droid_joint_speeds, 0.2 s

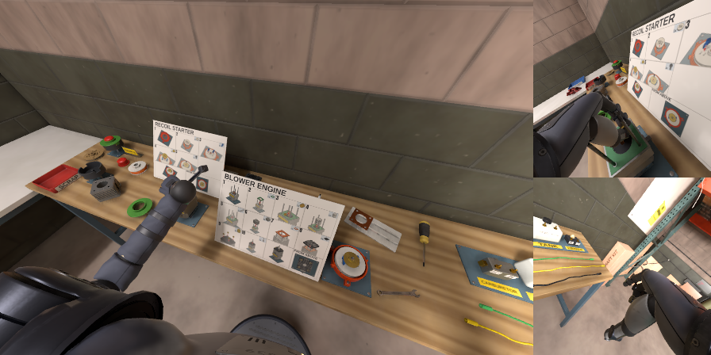R joints -23 20 96 100 45 -67 -22, 69 -769 1056, 17 -29 -94, 47 -81 34, 62, tips 15 -6 124, 15 99 125, 6 44 74, -10 40 66, -22 40 59. L joints -1 35 -2 109 -16 -85 85, 485 492 983, 30 20 -93, -25 -93 -28, 2, tips 16 -36 125, 23 -50 124, 7 -57 126, -10 -42 58, -22 -41 52. Torso joints 845. Base. Camera 127 21 1557, 66 19 -72, 27 -96 0

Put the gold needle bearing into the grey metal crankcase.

[0.00, 0.00, 0.00, -0.01, 0.00, 0.00, 0.00, 0.36, 0.000, 0.000, 0.000, 0.000, 0.000, 0.000, 0.000, 0.000, 0.000, 0.000, 0.000, 0.000, 0.000, 0.000, 0.000, 0.06, 0.03, -0.05, -0.07, 0.10, -0.05, -0.16, 1.00, -0.004, 0.009, 0.000, 0.000, -0.005, 0.000, 0.004, -0.007, 0.003, 0.000, 0.001, 0.006, 0.003, 0.005, 0.006, 0.000, 0.000, 0.000, 0.00]
